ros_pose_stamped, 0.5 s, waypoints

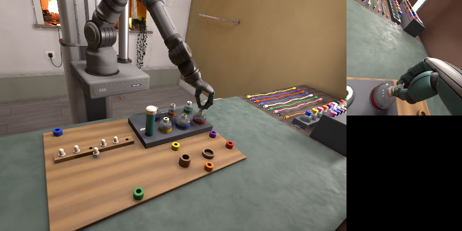R 494 230 846, 2 5 -100, 73 68 5, 3, tips 13 30 104, 17 48 106, 3 43 105. Base. Camera 919 -292 1177, -64 57 -51, 60 79 13
pose: {position: {x: 0.4939, y: 0.2299, z: 0.8461}, orientation: {x: -0.399, y: -0.917, z: -0.028, w: 0.002}}
gripper: {position: 0.0032}
thumb: {thumb_x: 0.0131, thumb_y: 0.0297, thumb_z: 0.1041}
index: {index_x: 0.0171, index_y: 0.0478, index_z: 0.1057}
middle: {middle_x: 0.0032, middle_y: 0.0432, middle_z: 0.1047}
base: {forward: 0.0000, left: 0.0000, turn_left: 0.000}

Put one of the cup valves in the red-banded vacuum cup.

pose: {position: {x: 0.4935, y: 0.2294, z: 0.8384}, orientation: {x: -0.399, y: -0.917, z: -0.028, w: 0.002}}
gripper: {position: 0.0000}
thumb: {thumb_x: 0.0147, thumb_y: 0.0393, thumb_z: 0.1012}
index: {index_x: 0.0171, index_y: 0.0378, index_z: 0.1017}
middle: {middle_x: 0.0034, middle_y: 0.0424, middle_z: 0.1041}
base: {forward: 0.0000, left: -0.0002, turn_left: 0.000}
